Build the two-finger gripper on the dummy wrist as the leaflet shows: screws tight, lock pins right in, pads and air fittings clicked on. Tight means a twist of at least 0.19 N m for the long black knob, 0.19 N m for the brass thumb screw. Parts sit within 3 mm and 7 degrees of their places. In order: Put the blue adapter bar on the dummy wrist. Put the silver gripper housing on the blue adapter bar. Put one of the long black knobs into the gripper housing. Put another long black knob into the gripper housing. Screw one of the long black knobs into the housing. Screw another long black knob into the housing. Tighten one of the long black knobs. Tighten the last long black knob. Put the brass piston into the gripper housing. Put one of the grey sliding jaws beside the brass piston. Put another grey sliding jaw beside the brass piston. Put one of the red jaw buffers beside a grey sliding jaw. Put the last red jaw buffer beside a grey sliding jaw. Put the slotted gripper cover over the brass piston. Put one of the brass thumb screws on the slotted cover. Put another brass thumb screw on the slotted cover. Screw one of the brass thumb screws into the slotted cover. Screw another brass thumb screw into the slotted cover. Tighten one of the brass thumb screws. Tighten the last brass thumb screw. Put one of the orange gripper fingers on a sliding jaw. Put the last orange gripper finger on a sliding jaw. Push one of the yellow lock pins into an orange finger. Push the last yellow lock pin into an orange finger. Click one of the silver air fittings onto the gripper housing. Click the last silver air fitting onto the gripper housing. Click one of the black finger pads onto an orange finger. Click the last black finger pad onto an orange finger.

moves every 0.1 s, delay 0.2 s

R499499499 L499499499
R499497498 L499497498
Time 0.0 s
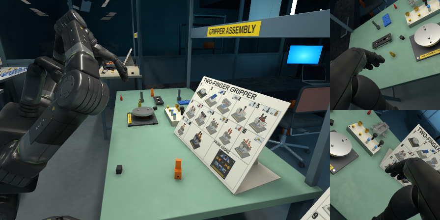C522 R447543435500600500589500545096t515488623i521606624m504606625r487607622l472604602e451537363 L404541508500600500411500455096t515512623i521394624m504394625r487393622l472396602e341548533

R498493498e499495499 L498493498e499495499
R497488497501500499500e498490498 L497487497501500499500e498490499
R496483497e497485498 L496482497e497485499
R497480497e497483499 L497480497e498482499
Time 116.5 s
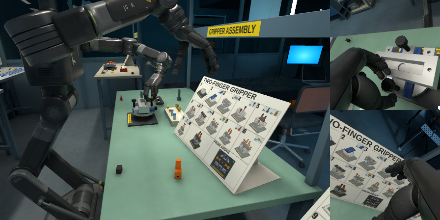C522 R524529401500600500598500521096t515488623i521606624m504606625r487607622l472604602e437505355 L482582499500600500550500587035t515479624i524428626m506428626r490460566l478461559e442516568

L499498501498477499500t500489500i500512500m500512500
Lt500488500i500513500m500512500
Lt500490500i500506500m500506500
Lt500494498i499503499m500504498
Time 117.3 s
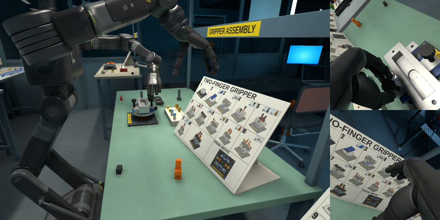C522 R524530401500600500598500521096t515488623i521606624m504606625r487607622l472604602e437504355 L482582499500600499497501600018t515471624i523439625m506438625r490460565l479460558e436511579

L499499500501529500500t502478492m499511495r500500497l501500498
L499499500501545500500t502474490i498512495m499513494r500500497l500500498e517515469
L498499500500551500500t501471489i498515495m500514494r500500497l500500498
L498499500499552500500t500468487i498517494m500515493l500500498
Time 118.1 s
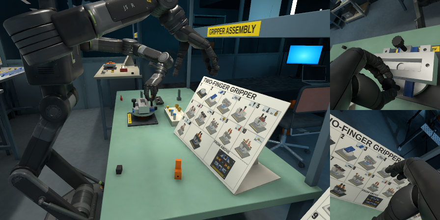C522 R524530401500600500598500521096t515488623i521606624m504606625r487607622l472604602e437504355 L482582499500600499572500570016t520470624i525439625m505440625r490460559l479460553e445518561

L497498501501523501500t494470487l500499499
hold
Lt491470487r499499499
hold
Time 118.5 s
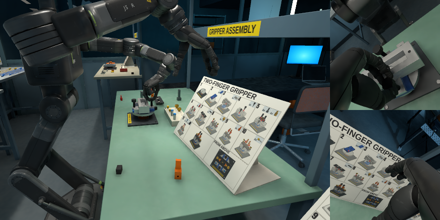C522 R524530400500600500598500521096t515488623i521606624m504606625r487607622l472604602e437504355 L482582499499600500598501522015t523469624i525438625m505441625r490459557l478459551e449517547

Lt494477491i497512495m500510495
Lt497492498i499504499m500503499r501500500
L498497501t500501500i500499500m500499500
Lt500501500i500499500
L498498501500501499500t500501500i500498500m500498500
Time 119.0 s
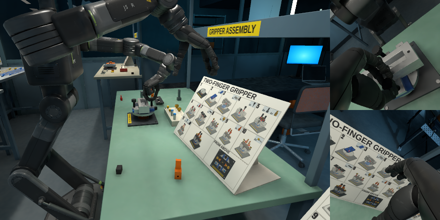C522 R524530401500600500598500521096t515488623i521606624m504606625r487607622l472604602e437504355 L482582499499600500598501522015t522470624i525438625m504440625r490458556l478458551e449517546

Lt499501500i500497500m500498500
Lt498504500i500494500m500493500r499501502l500501501
Lt495508500i500492500m501491500
Lt493507500i499494500m501492500r499501506l500502505
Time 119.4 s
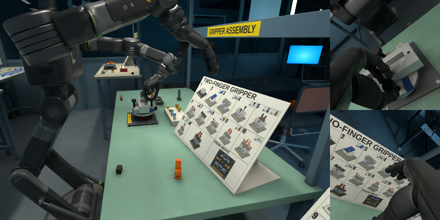C522 R524530401500600500598500521096t515488623i521606624m504606625r487607622l472604602e437504355 L482582499500600500598500521021t523473624i525436625m504438625r491458556l478458551e449517547

Lt495503500r500501504l500501504
Lm501498500
L499499501500488500500t499499500r500500502l501500502
L499500501500466500500t499499500r500500502e494502528
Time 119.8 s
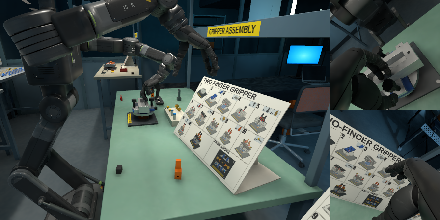C522 R524530401500600500598500521096t515488623i521606624m504606625r487607622l472604602e437504355 L482582499500600500598500521036t517480624i524429625m505429625r490460561l478460555e449517547

L499501502500448500500r500500502
L499500502499441500500r500500502l500500502e483499555
L499499501499439500500r500500502
L499498501499439499500r500500502l500500502e476489553
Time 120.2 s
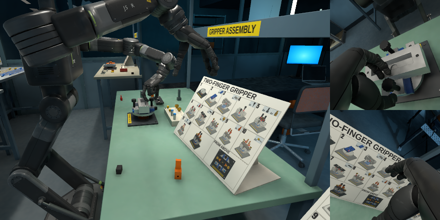C522 R524530401500600500598500521096t515488623i521606624m504606625r487607622l472604602e437505355 L482582499500600501578499563035t515479624i524429625m506428625r490460564l479460557e445517561

L498498500499451500500t500494500i500506500m500505500
L498497500499474500500t500489500i500511500m500511500
L499499499499491500500t500488500i500512500m500512500
L500499500t500498499i499501499m500500499
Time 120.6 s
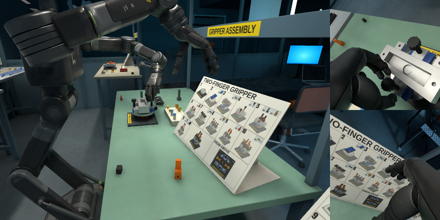C522 R524529401500600500598500521096t515488623i521606624m504606625r487607622l472604602e437505355 L482582499500600500522500598033t515478624i524430625m506429625r490460566l479460559e439514575

Lt501488496i499502498m500501498r500500498l500500499
Lt502475490i498508496m499506495r500500497l500500497
Lt503468487i498513495m499512495l501500497
Lt502470488r500500497
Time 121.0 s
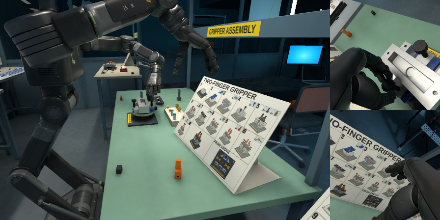C522 R524530401500600500598500521096t515488623i521606624m504606625r487607622l472604602e438505355 L482582499500600500514500599021t516473624i524437625m506436624r490460566l479460559e438514577

L499498499500512499500t502470488i498515495m500513495r500500497l501499498
L499499499500534499500l500500498e514509474
L498499499500552500500r500500497l500500498
L498499499500561501500l500500498e523507445
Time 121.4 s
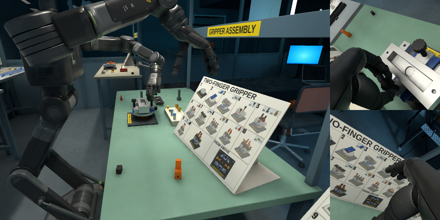C522 R524529401500600500598500521096t515488623i521606624m504606625r487607622l472604602e437505355 L482582499500600500523500597017t516470624i524438624m506438624r490460561l479460555e440515573

L497499500500562501500t496471487m500510495r500499497l500499498
L496499501500563500500t492471487i497516494m500509496l500499498e517499441
L496498502500550500500e511498454
L496498502501529500500t487473489i497517494r500499498l500499498
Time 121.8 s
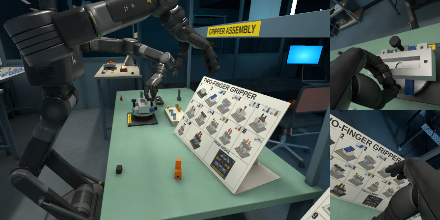C522 R525530400500600500598500521096t515488623i521606624m504606625r487607622l472604602e437505355 L483582499500600499585500553014t526468623i524437625m505441623r490460558l479459553e448518553

L497498503t484473489
hold
Lt481473488r499498499
Lt488479492i498513496m501505498r499499500
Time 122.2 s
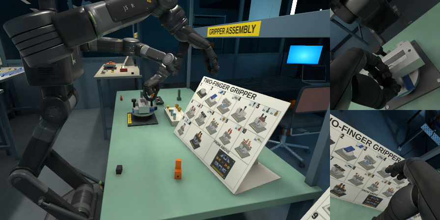C522 R524530400500600500598500521096t515488623i521606624m504606625r487607622l472604602e437505355 L483582498500600499598500522012t528467623i524437625m504442623r490459556l478458551e449517547

L497498503t495493498i499505499m501502499r500500501
L497497503t500501500i500499500m500499500r501501500
Lt500501500i500499500
Lt500501500i500497500m500499500
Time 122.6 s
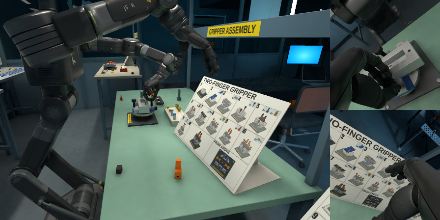C522 R524530400500600500598500521096t515488623i521606624m504606625r487607622l472604602e437505355 L482582499500600499598500522013t528468623i523436625m504442623r490458556l478458551e449517547

Lt500502500i500497500m500498500
Lt498506500i500494500m500494500r500501502l500501501
Lt492509501i500494500m501489501r499501504l500501503
Lt490507501m502490501r499499505l500501503
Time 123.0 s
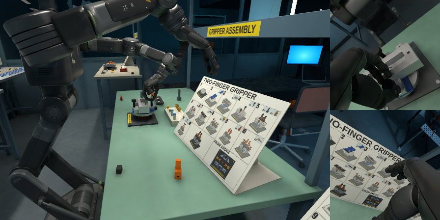C522 R524529401500600500598500521096t515488623i521606624m504606625r487607622l472604602e437505355 L482582499500600500598500521018t528470623i523434625m504439624r491458556l478458551e449517547

Lt491504500m502494501r499501506l501501506
L499495501t495501500r500501504l500501504
L499487500t497501500r500502503l500500503
L499485500r500500502l500500502
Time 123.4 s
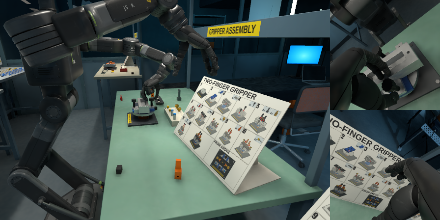C522 R524530401500600500598500521096t515488623i521606624m504606625r487607622l472604602e437505355 L482582499500600500598500521034t519478624i523428625m506428625r490459561l478460554e449517547

L498490501r500500502
Lt499500500
Lr500500501l501500501
hold
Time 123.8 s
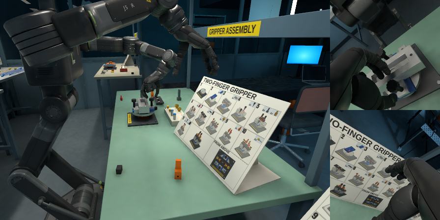C522 R524530401500600500598500521096t515488623i521606624m504606625r487607622l472604602e437505355 L482578499500600500598500521036t516479624i523428625m506428625r490460565l478460558e449515547

hold
Lt500503501i500495501m500504498
Lt500513502i498484502m499516488
Lt500524501i496473501m499528468l500501500
Lt500526499i494476499m500523459
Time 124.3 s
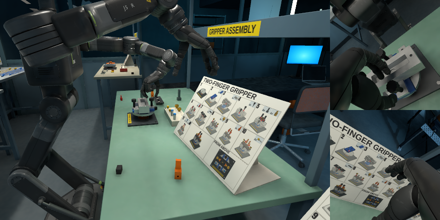C522 R524530401500600500598500521096t515488623i521606624m504606625r487607622l472604602e437505355 L482578499500600500598500521038t515481625i523425626m506431623r490460566l479460559e449515548

Lt500521497i494483496m501511465
Lm501502484
Lm501501494
Lm500500497
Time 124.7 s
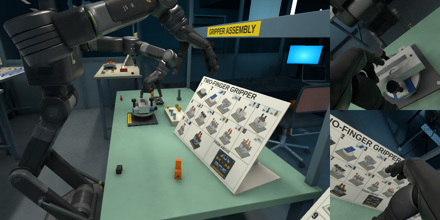C522 R524530401500600500598500521096t515488623i521606624m504606625r487607622l472604602e437505355 L482578499500600500598500521067t515509624i517397625m506457579r490460566l479461559e449515548

hold
Lm500499498
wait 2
L495496509499497500500
L490493520498493500500t500498501i499509502
